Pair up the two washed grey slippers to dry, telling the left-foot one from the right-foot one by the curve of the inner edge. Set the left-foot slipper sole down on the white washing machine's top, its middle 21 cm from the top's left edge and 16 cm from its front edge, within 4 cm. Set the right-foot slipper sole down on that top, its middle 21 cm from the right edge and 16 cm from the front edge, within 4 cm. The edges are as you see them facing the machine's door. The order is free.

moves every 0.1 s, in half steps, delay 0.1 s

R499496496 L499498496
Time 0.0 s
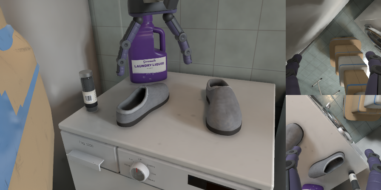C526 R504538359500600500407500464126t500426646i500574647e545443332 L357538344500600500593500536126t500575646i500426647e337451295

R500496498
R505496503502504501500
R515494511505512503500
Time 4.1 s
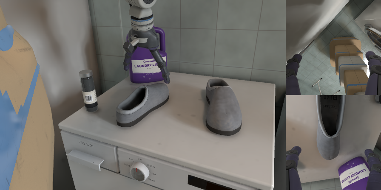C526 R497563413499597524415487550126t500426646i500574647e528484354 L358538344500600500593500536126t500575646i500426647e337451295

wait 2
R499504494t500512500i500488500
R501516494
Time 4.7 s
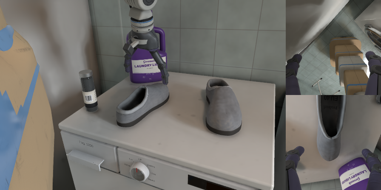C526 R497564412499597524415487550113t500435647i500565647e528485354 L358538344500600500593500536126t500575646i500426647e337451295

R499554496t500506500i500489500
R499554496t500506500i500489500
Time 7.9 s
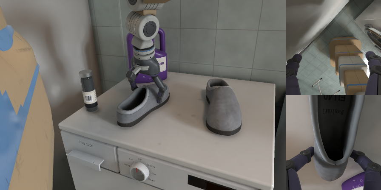C526 R497582412499597524415487550060t500456646i500533646e525493353 L358538344500600500593500536126t500575646i500426647e337451295

R500494498t500519497
R499488496t500519497
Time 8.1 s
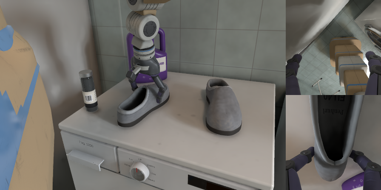C526 R497582412499597524415487550057t500457646i500531646e525493353 L358538344500600500593500536126t500575646i500426647e337451295

R499478496
R499470496
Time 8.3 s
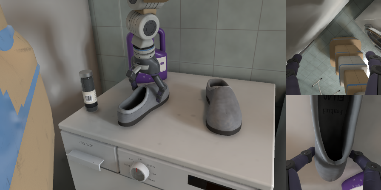C526 R497581412499597524414487550055t500458646i500530646e525493353 L358538344500600500593500536126t500575646i500426647e337451295

R499466496
R497466497
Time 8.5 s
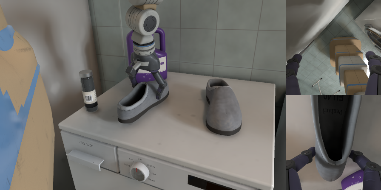C526 R497578412499597524415487550053t500459646i500529646e526492353 L358538344500600500593500536126t500575646i500426647e337451295

R499474496
hold
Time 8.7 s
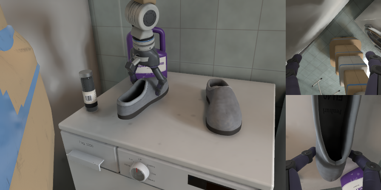C526 R497575412499597525415487550051t500460646i500528646e527490353 L358538344500600500593500536126t500575646i500426647e337451295

hold
hold
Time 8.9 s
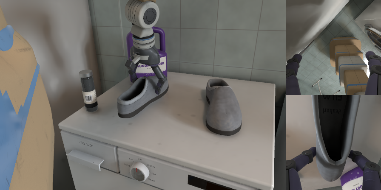C526 R497574412499597524415487550050t500461646i500527646e527490353 L358538344500600500593500536126t500575646i500426647e337451295

R503484493500496500500t500519497i500477493
R509476488500492500500
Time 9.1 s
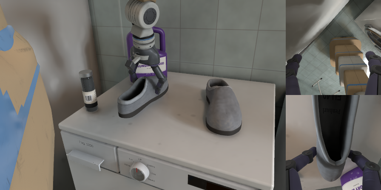C526 R497574412499597524414487550048t500461646i500526646e527490353 L358538344500600500593500536126t500575646i500426647e337451295

R524480478502482500500
R536490469500474500500
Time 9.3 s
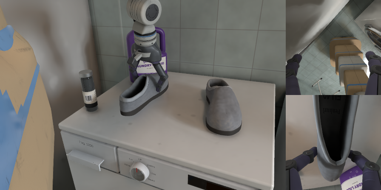C526 R498572411498597525412487546046t500463646i500526646e529489353 L357538344500600500593500536126t500575646i500426647e337451295

R543496465500468500500
R545498463500466500500
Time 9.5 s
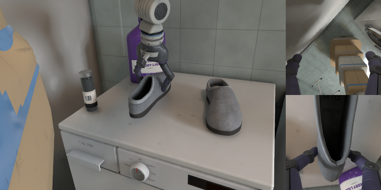C526 R503572408496597524408487537045t500464646i500525645e535488350 L358538344500600500593500536126t500575646i500426647e337451295

R547496462500464500500
R547494462500464500500
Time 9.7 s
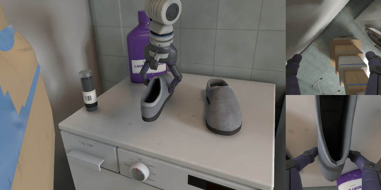C526 R508572404493597524404487524043t500464646i500524645e541488347 L358538344500600500593500536126t500575646i500426647e337451295

R547496462500464500500
R545498463500464500500
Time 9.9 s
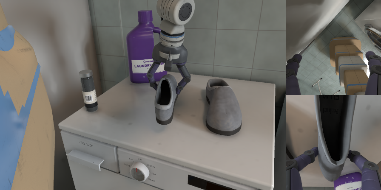C526 R513572401489597523402487511042t500465646i500523645e546487343 L358538344500600500593500536126t500575646i500426647e337451295

R543504465498466500500t500518496i500478493
R540514468498470500500
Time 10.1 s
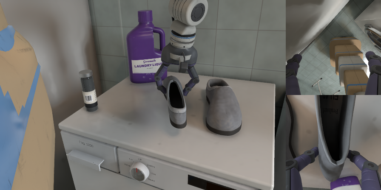C526 R517572397486597521401487498041t500465646i500523645e551486339 L358538344500600500593500536126t500575646i500426647e337451295

R529526477500478500500
R519534483500486500500
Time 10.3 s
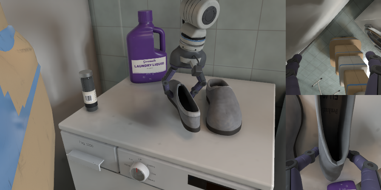C526 R522575394484597519402486488040t500466646i500522645e554486336 L358538344500600500593500536126t500575646i500426647e337451295

R508532490500494500500
R501528494
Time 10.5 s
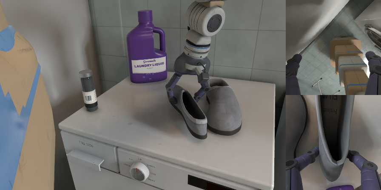C526 R523579393483597518402486484039t500466646i500521645e555487335 L358538344500600500593500536126t500575646i500426647e337451295

R497518497
R500508498
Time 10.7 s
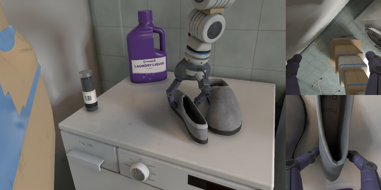C526 R523582393483597518402486483038t500466646i500521645e554488335 L358538344500600500593500536126t500575646i500426647e337451295

R500500498
hold
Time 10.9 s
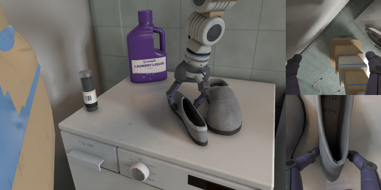C526 R523583393483597518402486483037t500467646i500521645e554489335 L358538344500600500593500536126t500575646i500426647e337451295

hold
hold
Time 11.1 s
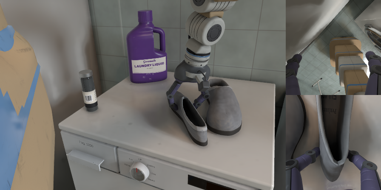C526 R523583393483597518402486484036t500467646i500521645e554489335 L358538344500600500593500536126t500575646i500426647e337451295

Rt500512497i500485495
Rt500504499i500495499
Rt500499500i500501500
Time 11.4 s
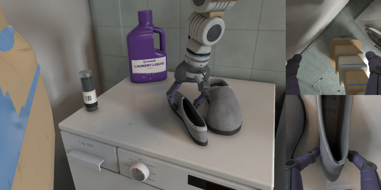C526 R523583393483597518402486484036t500468646i500520645e554489335 L358538344500600500593500536126t500575646i500426647e337451295

Rt500496500i500503500
Rt500495500i500505500
